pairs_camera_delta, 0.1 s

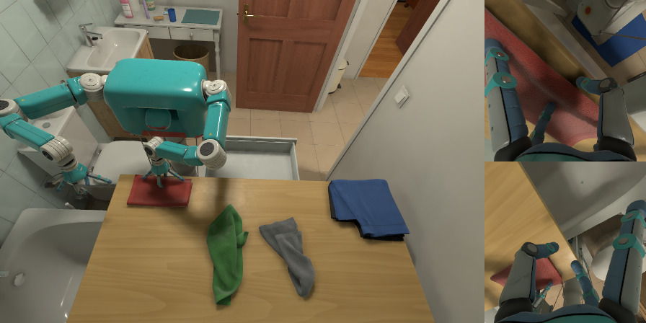R -642 107 962, -1 70 71, -23 -70 68, 31, tips 0 -22 123, 96 0 109, 0 22 123, -96 0 108. L -388 93 1157, -5 73 68, 2 -68 74, 49, tips 0 31 123, 96 0 109, 0 -32 123, -96 0 109. Base. Camera 1881, 4 -57 -82

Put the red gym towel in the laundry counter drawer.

R: position x=+0 y=+1 z=+0 rotation rx=+0.1 ry=+0.0 rz=+0.0 grip=-1 thumb thumb_x=+0 thumb_y=+0 thumb_z=+0 index index_x=+0 index_y=+0 index_z=+0 middle middle_x=+0 middle_y=+0 middle_z=+0 ring ring_x=+0 ring_y=+0 ring_z=+0 | L: position x=+0 y=+3 z=+2 rotation rx=-0.5 ry=-0.3 rz=-0.4 grip=+2 thumb thumb_x=+0 thumb_y=+1 thumb_z=+1 index index_x=+0 index_y=+0 index_z=+0 ring ring_x=+1 ring_y=+0 ring_z=+1 | base forward=+0 left=+0 turn_left=+0.0
